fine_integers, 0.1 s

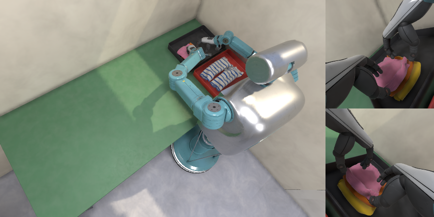R 571 -201 879, 1 17 -99, 94 32 6, 46, tips 15 17 124, 21 77 125, 4 77 125. L 559 -104 875, 5 -21 -98, -98 20 -9, 46, tips 15 -16 125, 21 -77 126, 4 -77 125. Base. Camera -29 652 1939, 28 -30 -91, -51 -85 13
57134,-20101,87884,-17630,-24794,-2172,4568,1510,1654,12412,2107,7737,12543,388,7708,12545,55931,-10448,87486,19145,-23587,2956,4586,1495,-1627,12462,2129,-7706,12564,371,-7719,12521,0,0,0

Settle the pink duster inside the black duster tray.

57161,-20095,87915,-17636,-24801,-2177,4550,1533,1672,12413,2104,7754,12543,392,7716,12541,55943,-10443,87383,19152,-23582,2964,4608,1510,-1598,12462,2125,-7720,12563,375,-7727,12517,2,-3,-1
